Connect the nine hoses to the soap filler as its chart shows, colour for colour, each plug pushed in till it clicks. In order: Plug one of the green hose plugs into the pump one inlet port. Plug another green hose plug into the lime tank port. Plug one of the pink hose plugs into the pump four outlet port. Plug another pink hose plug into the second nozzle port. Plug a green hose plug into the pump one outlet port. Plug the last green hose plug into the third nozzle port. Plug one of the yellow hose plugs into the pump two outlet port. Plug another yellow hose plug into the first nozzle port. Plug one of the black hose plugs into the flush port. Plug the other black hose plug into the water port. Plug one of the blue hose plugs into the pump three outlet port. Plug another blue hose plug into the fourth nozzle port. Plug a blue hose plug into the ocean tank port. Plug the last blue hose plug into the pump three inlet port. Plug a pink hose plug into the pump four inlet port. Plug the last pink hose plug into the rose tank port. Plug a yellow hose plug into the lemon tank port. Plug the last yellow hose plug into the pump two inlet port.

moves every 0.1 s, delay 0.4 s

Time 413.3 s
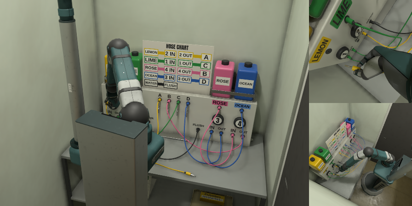C526 R431697670436546562560580503003t516534624i516558625m506545562e463587577

R503499514498507503500t503510497i502489496
R502499508499504502500
hold
hold
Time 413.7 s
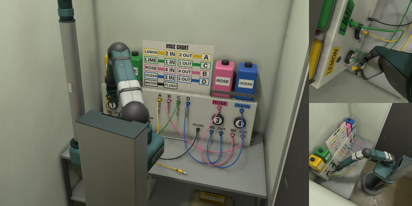C526 R432695680443544569553584489003t516534624i516558625m506545562e463591580

hold
hold
hold
hold
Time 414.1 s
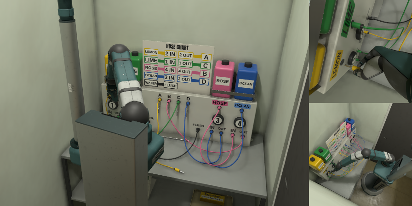C526 R433695682445544571551585487004t517533624i516558625m506545562e463593581

hold
hold
hold
hold
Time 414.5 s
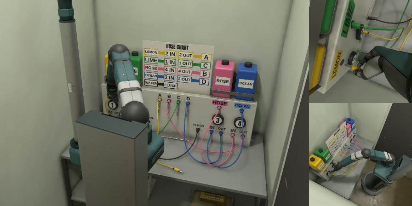C526 R433695682445544571551585487004t517533624i516558625m506545562e463593581

hold
R501500500
R503501502500501500500t501514496i502486495
R506502504501502501500t501515495i502485494
R505501504
R502500504
R501499504
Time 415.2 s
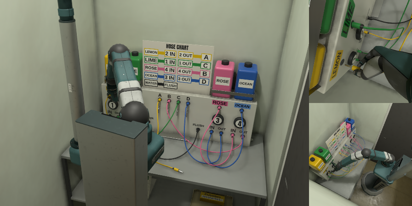C526 R433695682445544571551585487004t517533624i516558625m506545562e463593581

R501500504
R501500504
R501500504
R500500504
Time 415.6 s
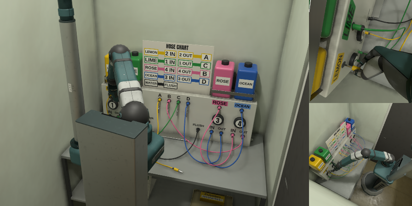C526 R434695684446543572550586487003t517533624i516558625m506545562e464594581

R500500503
R500500502
hold
hold
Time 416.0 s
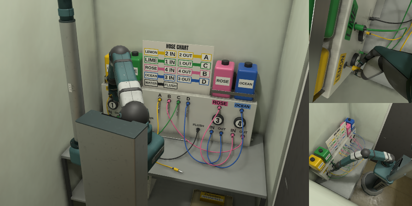C526 R435695686446543572550586487003t517533624i516558625m506545562e464595582

hold
hold
hold
hold
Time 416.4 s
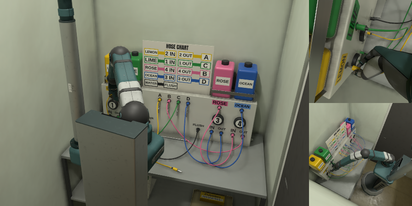C526 R435695687446543572550586487003t517533624i516558625m506545562e464596582

hold
R500499501
R501498502500501500500
R501498502
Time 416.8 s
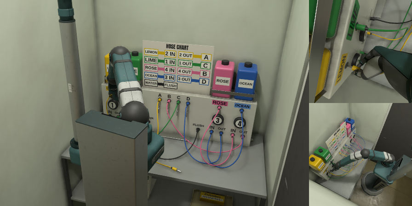C526 R435695687446543572550586487003t517533624i516558625m506545562e464596582

R501498502
R501499504
R501499505t502517494i503483494
Rt503520493i504480492
Rt503523491i504477490
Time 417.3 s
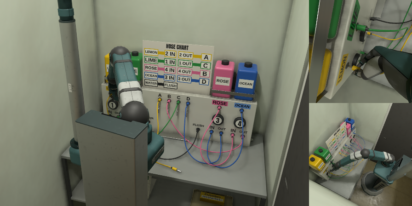C526 R435695687446543573550586486003t517533624i516558625m506545562e464596582

Rt503526489i504473487
Rt504528487i503469484
Rt504531485i504467482
hold
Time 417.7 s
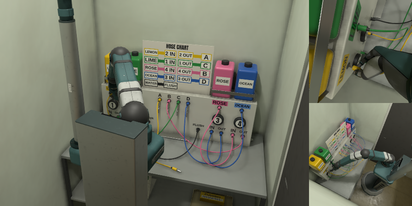C526 R435695688446543572550585486003t517534624i518559626m506545562e464597583

Rt505530485
hold
hold
R500499501
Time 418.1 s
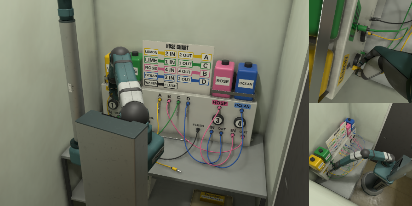C526 R435695688446543573550586486002t516535624i516559625m506545562e464597583

hold
R500499503
R501499504
R501499505
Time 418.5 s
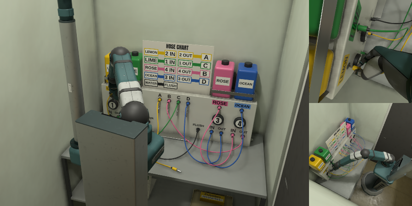C526 R435695688446543573550586486002t516535623i516559625m506545562e464597583

R501499505
hold
hold
hold
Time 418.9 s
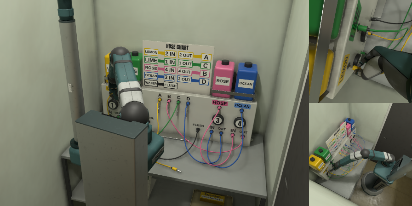C526 R435695688446543572550585486002t516535623i516559625m506545562e464597583

R500499502
R500498502
hold
hold
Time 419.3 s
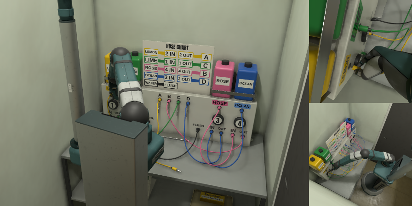C526 R435694689447543573550585486002t516535623i516559625m506545562e464597583

hold
hold
Rt503519493i504479491
R500499500t501503499i501496499
Rt500498500i499502500
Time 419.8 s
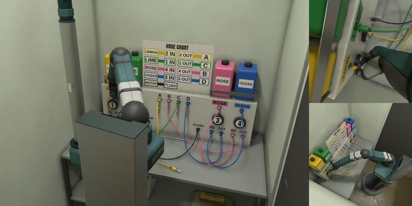C526 R435694689447543573550585486002t516535623i516559625m506545562e464597583

R500499500501501501500t499496500i497503500
R499501497503504504500t499495500i498505499m500500502
R498504495506507507500t499495500i499504499m500497504
R498504496505506506500t499496501i499503499m500500505
Rt499498501i500501500m500498505
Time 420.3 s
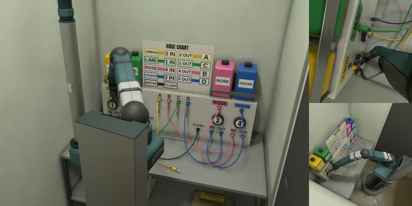C526 R435694689447543573550586486005t517534623i516562626m506545562e464597583

Rm500500506
hold
Rm500501504
Rm500500502
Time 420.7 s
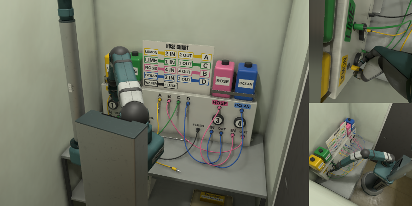C526 R435695688449535579542590488012t516528624i515566625m507544566e464596582

Rt500506500i500496500m500501503
R500501501
R499501502i500496500
R499501501t500505500i501496500
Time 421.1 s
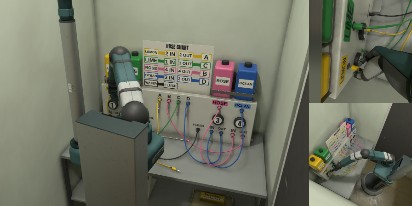C526 R435695688449535579542590488012t515528625i515566625m507543572e464596582

Rt500499500i501496500
R500500500t500501500i500499500
R501499502t501514495i501489496m500500499
R501497505t503529488i504475489m500500497
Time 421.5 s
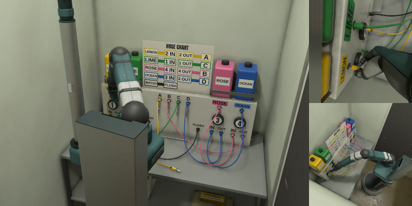C526 R434695689449535579542590488005t515533625i516562625m507544574e464597583

R501496508t505540479i507464480
R501497509500500499500t506537480i508464480m500500497
R502497510i507463479m500500497
R504495509m500500497
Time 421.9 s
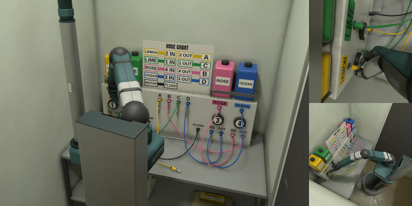C526 R434695689449535579543590487002t515535624i516560625m507544573e464597583

R505495509i508464479m500500497
R502497511501500500500
R501498513t507535481i508463479m500500497
R505498513
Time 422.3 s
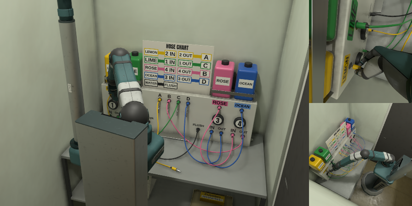C526 R434695690449536578543589487000t514537623i515561625m507544570e464598583

R506499511
R504499507t507535481m500500497
R503500507
hold
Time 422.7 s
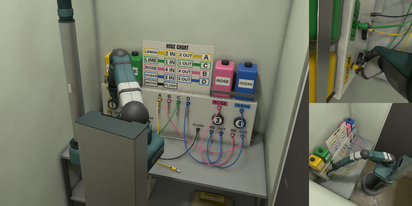C526 R435695693450537578544589486000t513538623i515561625m507544566e464600584

hold
hold
R502499502t507532484i507466482m500501499
R501499499t503515494i503483494
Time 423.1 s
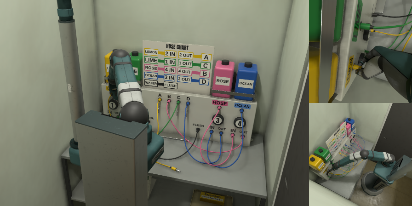C526 R435695693450537578544589487000t513538623i515561625m507544564e464600584

R501499499t499500500i500501500m500500501
R503498497500499499500t500498500i500503500m500499501
R506496491500498498500t500496500i500504500
R510493483499496496500t501485500i500512500m500500502
R512490474498493494500t502481500i500513500
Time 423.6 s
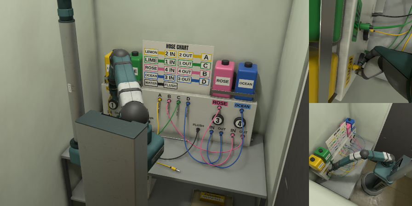C526 R435695693450536579543589487002t513537623i515561625m507545563e464599584

R513489466498491493500t502486501i500509500m499499507
R515490457497488491500i500503500m499499508
R519492450496485489500t501499500
R523498447497483487500m500500504
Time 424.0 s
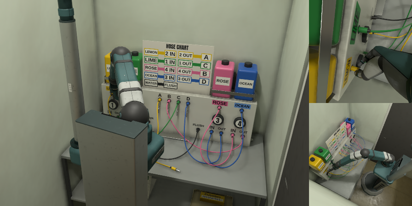C526 R438693688448539576547587488015t513528624i515570626m507544565e466592581

R527505446498482487500t500501500
R532512448499482487500
R536516451500482487500
R539520454501483487500
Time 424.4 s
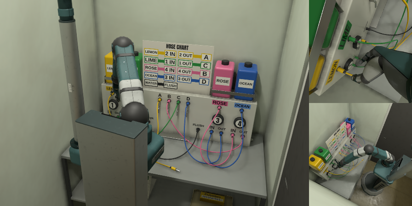C526 R445690669441549565560580495027t515518624i515576626m506543573e470578573

R540522456501484487500
R541523458500484487500
R543524460499484486500
R544524461498484486500
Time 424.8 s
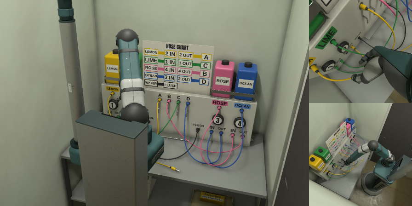C526 R458695648437560549573567512027t515518624i515576626m506543574e477572568

R544525461498484485500
R543526461498483485500
R543527461499483484500
R542527462500483484500
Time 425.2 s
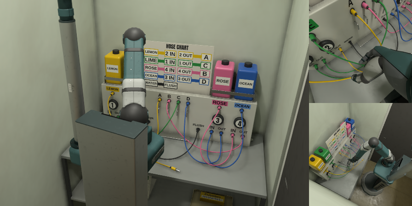C526 R476705631440572535580552530026t515518624i515576626m506543574e485572569

R542528461500484483500
R540529462499484483500
R538528463499486483500
R535526466499487484500
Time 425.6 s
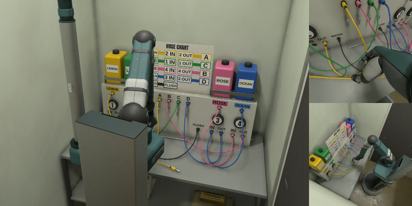C526 R493716615450584521580535549026t515518624i515576626m506543574e497578572

R533525468498489485500
R530523471498490486500
R527522474497491487500
R524520477497492488500
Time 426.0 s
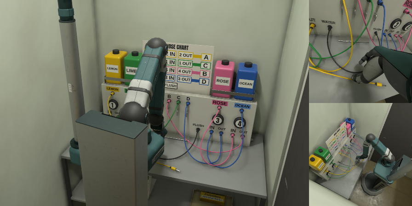C526 R509728600467594512573517566026t515518624i515576626m506543574e511588576

R521518479497493489500
R518516482497494490500
R515515485497495492500
R511514489498495494500
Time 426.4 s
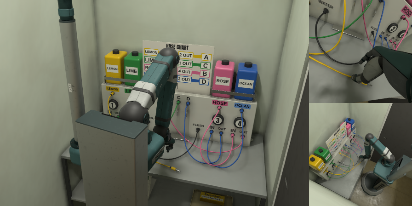C526 R522738589485599505565506575026t515518624i515576626m506543574e523599576

R508512492498496495500
R505507495
hold
hold
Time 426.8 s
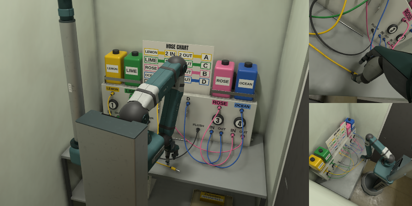C526 R529744582497600501559501581026t515518624i515576626m506543574e530607575

R500500500
R500501500t500505500i500495500
R500507500
R500514500i500495500
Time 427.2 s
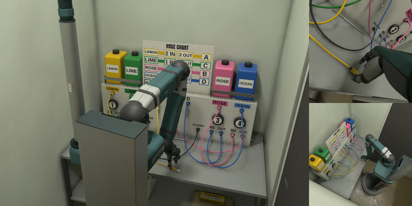C526 R531747580501600500557500582026t515518624i515576626m506543574e531609575

R500515500t500504500i500494500
R500512500t500504500i500494500
R500508500t500504500i500494500
R500505499t500504500i500494500
Rt500504500i500494500
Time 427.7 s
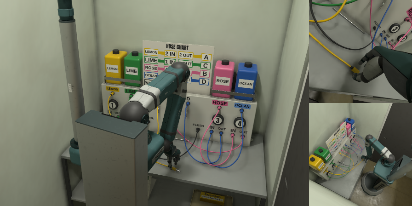C526 R531750580500600500557500582019t515523624i515571626m506543574e532614575

R500503499t500505500i500493500
Rt500505500i501492499
R499503498t500505500i501491499
Rt500505500i501491499
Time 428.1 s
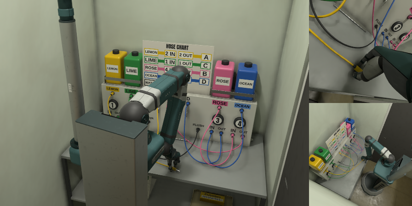C526 R531753580501600500557499582012t515527624i515565626m506543574e532616576

Rt500501500i501494499
R500503500498497499500t500504498i501493497
R500503501496493497500t501508497i502489496m500500497
R501503502496491495500t501511496i502487495
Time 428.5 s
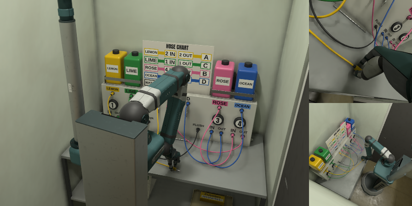C526 R531753581501600501557499582005t515532625i515561627m506543574e532616576

R500503503496490495500i502488496m500500497
R500503504496490495500m500500497
R501503504497490495500t500510497m500500497
R501503505497491494500t500511497i502491497m500500497
